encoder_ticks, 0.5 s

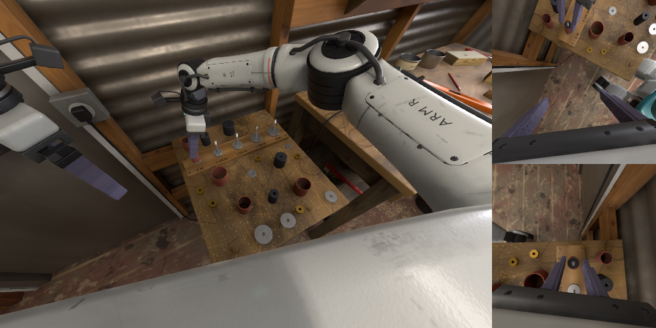R joints 94 -4 -112 52 -61 63 -46, 542 92 834, -2 28 -96, 100 8 0, 40. L joints 99 60 -80 121 -76 103 -157, 370 250 989, 0 0 -100, -64 -77 0, 128. Torso joints 318. Base. Head -12 55. Camera 141 -15 1277, 56 -12 -82, -21 -98 0
3113,2003,776,2642,1349,2769,1527,40,3178,2729,1142,3420,1180,3225,258,128,318,0,0,2048,1911,2673

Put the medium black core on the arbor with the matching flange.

3133,2028,771,2594,1392,2745,1606,51,3179,2729,1143,3419,1181,3226,258,128,318,0,0,2048,1910,2672
